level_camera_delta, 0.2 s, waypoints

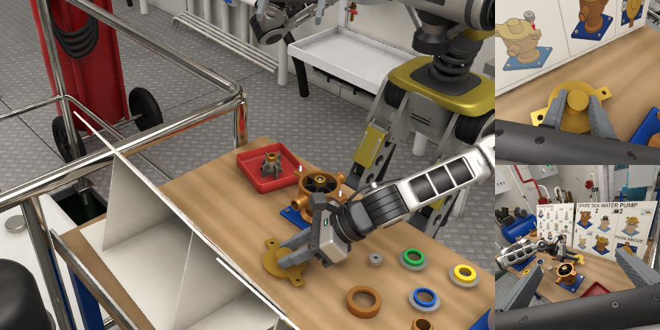R 82 438 1117, -18 29 -94, -98 1 20, 110. L 66 750 746, -76 64 11, 15 1 99, 32. Base. Camera 777, 0 59 81, 100 1 0

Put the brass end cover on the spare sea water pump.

R500500500 L499457500500496501468 B500500500
